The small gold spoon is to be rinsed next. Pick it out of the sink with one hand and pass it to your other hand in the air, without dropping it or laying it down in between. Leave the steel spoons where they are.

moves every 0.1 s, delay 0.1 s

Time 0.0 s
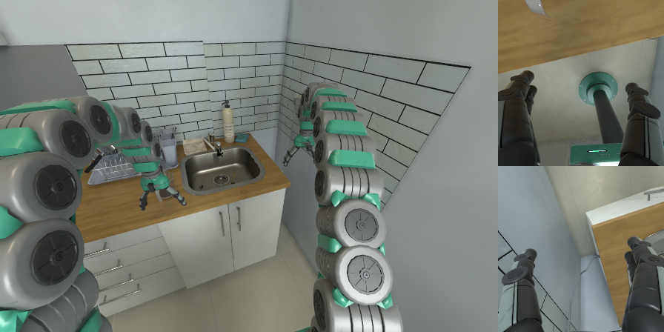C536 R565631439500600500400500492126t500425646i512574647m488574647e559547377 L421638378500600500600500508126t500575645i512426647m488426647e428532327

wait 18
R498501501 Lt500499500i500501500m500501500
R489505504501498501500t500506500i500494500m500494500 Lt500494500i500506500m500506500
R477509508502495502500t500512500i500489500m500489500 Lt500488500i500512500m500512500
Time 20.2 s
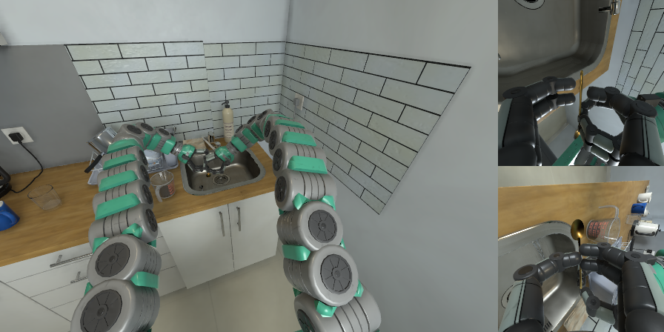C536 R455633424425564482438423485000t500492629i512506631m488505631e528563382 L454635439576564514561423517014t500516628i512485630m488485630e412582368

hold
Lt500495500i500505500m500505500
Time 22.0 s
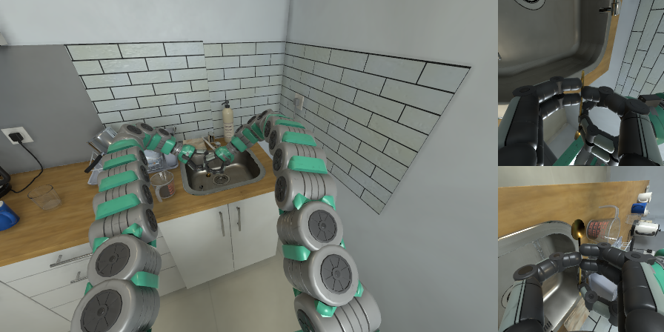C536 R455633424425564483438423485000t500492629i512506631m488505631e528563382 L454635439576564515561423517000t500509628i512493630m488493630e412582368

Rt500499500i500501500
R502498500t500498500i500502500m500502500
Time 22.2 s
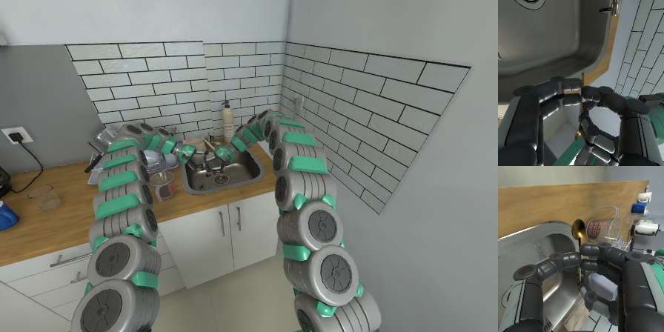C536 R456633424425564483438423485000t500492629i512506631m488505631e528563382 L454635439576564515561423517000t500509629i512494630m488494630e412582368

R505495501t500497500i500503500m500503500 Lt500497498
R511491503t500496500i500504500m500504500 Lt500496498
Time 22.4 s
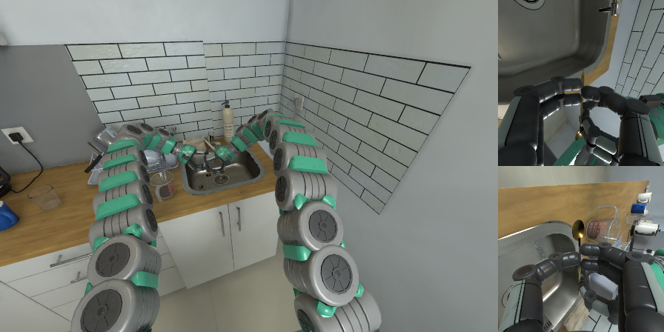C536 R456633424425564482438423485000t500490629i512507631m488506631e529563382 L454635439576564515561423517000t500509629i512494630m488495630e412582368

R519484505t500491500i500509500m500510500 Li500502500m500502500
R527477507t500487501i500514500m500514500
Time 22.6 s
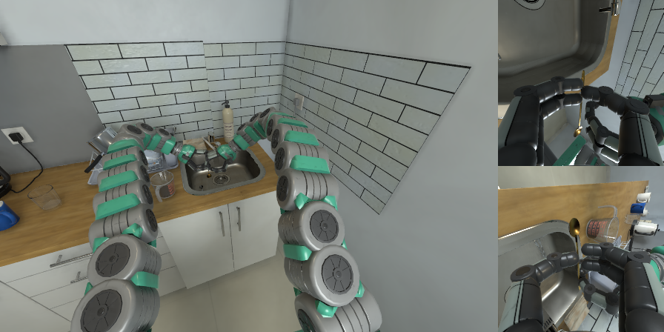C536 R460630425425564483437423485006t500487629i512511631m488510631e532561382 L454635439576564515561423517000t500509629i512494629m488494630e412582368

R532472508t500483501i500517500m500518500
R534470508t500482503i500519502m500519502 Lt500495497i500503499m500503499
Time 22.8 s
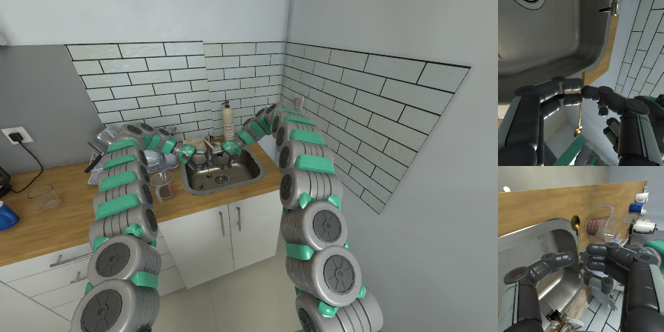C536 R467623427425564483437423485025t500477630i512520631m488520631e536559381 L454635439576564515561423517000t500509630i512495630m488495630e412582368

R532474507t500483508i500518507m500518507
R525479506t500490506i500512507m500512507
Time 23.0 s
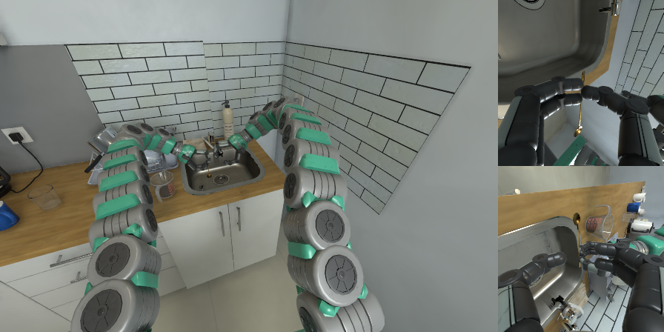C536 R474618428425564483437423485048t500466633i512531633m488531633e541557381 L454635439576564515561423517000t500509630i512495630m488495630e412582368

R516487504i500507505m500507505
R506494501
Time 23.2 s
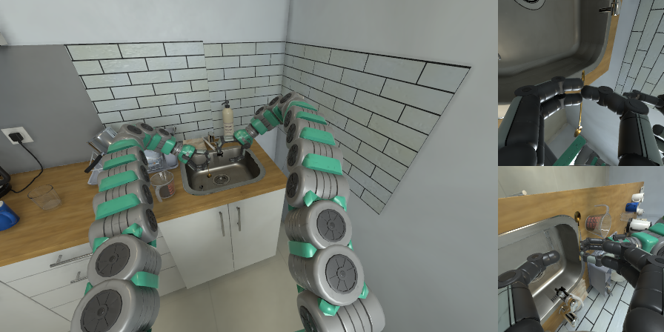C536 R477615429425564483437423485058t500462637i512537637m488537637e542556381 L454635439576564515561423517000t500509630i512495630m488495630e412582368

Rm500501501
hold
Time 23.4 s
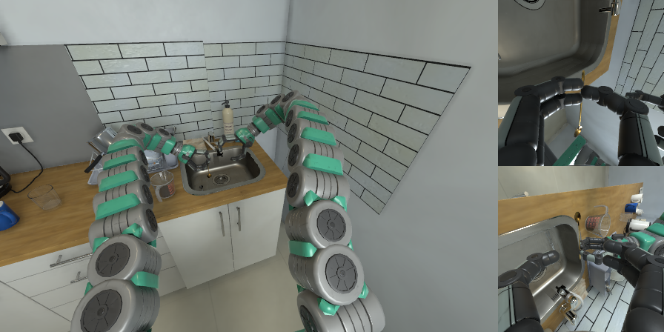C536 R478614429425564483437423485059t500462637i512538638m488538638e543556381 L454635439576564515561423517000t500509630i512495630m488495630e412582368

R500500500
Rt500499500
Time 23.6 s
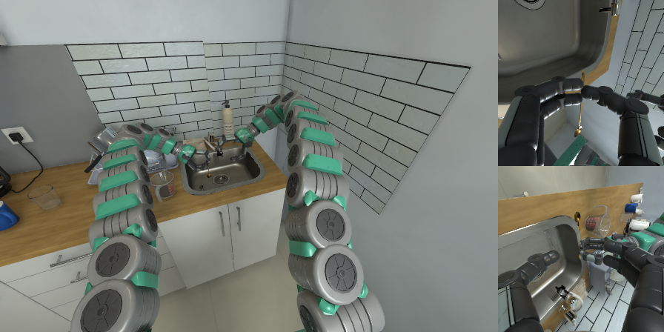C536 R478614429425564482438423485059t500462637i512538638m488538639e543556381 L454635439576564515561423517000t500509630i512495630m488495630e412582368

hold
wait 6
Lt500495496i500502500m500502499
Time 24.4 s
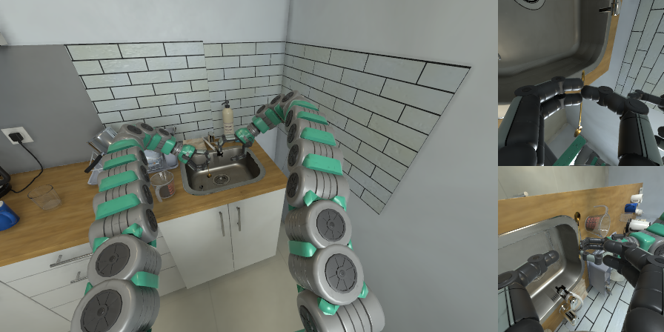C536 R478614429425564482438423485060t500461637i512538638m488538639e543556381 L454635439576564515561423517000t500509630i512495630m488495630e412582368

hold
hold
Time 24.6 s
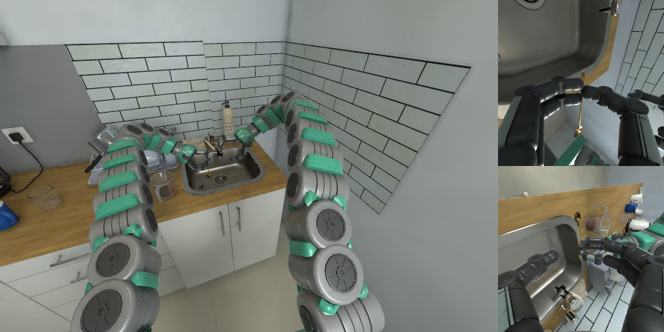C536 R478614429425564482438423485060t500461637i512538638m488538639e543556381 L454635439576564515561423517000t500509630i512495630m488495630e412582368

hold
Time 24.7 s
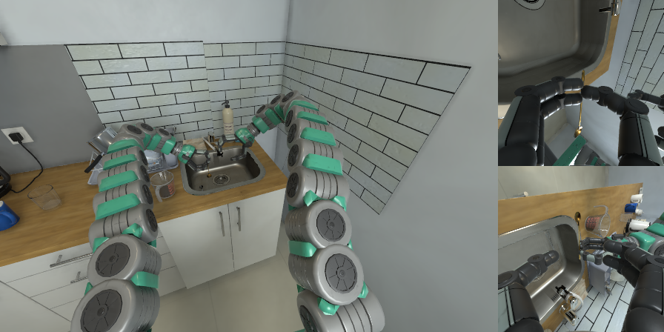C536 R478614429425564482438423485060t500461637i512538638m488538639e543556381 L454635439576564515561423517000t500509630i512495630m488495630e412582368

hold
hold
hold
hold
hold
hold
hold
hold
hold
hold
hold
hold
Lt500494495m500502500
hold
hold
hold
hold
hold
hold
hold
hold
hold
hold
hold
hold
hold
hold
hold
Li500501501
hold
hold
hold
hold
hold
hold
hold
hold
hold
hold
hold
hold
hold
hold
hold
hold
hold
hold
hold
hold
hold
hold
hold
hold
hold
hold
hold
hold
hold
hold
hold
hold
hold
hold
hold
hold
hold
hold
Lm500501500
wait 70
done
